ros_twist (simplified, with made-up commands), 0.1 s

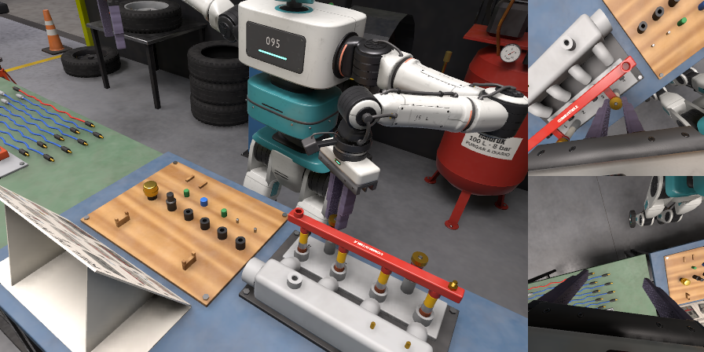R 350 -460 308, 0 0 -100, 26 97 0, 128. L 352 375 116, 0 0 -100, -39 -92 0, 27. Base. Camera 897 636 651, -61 -53 -60, -67 74 4

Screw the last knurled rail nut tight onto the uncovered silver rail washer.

right_twist: {linear: {x: 0.000, y: 0.000, z: 0.000}, angular: {x: 0.00, y: 0.00, z: 0.00}}
right_gripper: {position: 0.128}
left_twist: {linear: {x: -0.001, y: 0.004, z: 0.007}, angular: {x: 0.00, y: 0.00, z: -0.04}}
left_gripper: {position: 0.038}
cmd_vel: {linear: {x: 0.000, y: 0.000}, angular: {z: 0.00}}
